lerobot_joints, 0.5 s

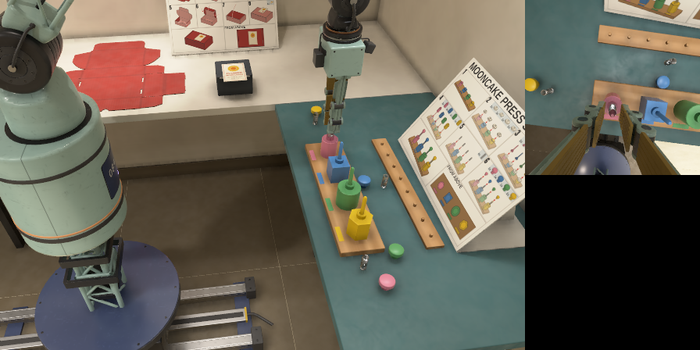R joints 0 38 114 0 27 0, 733 -2 932, 1 0 -100, -1 -100 0, 29. Torso joints 155. Base. Camera 417 -946 1627, 10 73 -67, 99 -14 0
{"j1.pos": 0.2, "j2.pos": 38.4, "j3.pos": 113.6, "j4.pos": -0.1, "j5.pos": 27.4, "j6.pos": 0.4, "grip.pos": 16, "t1.pos": 155.3, "forward.pos": 0.0, "left.pos": 0.0, "turn_left.pos": 0.0}

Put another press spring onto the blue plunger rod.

{"j1.pos": -1.2, "j2.pos": 34.9, "j3.pos": 112.2, "j4.pos": 0.2, "j5.pos": 32.6, "j6.pos": -3.3, "grip.pos": 21, "t1.pos": 155.4, "forward.pos": -0.2, "left.pos": 0.0, "turn_left.pos": 0.0}
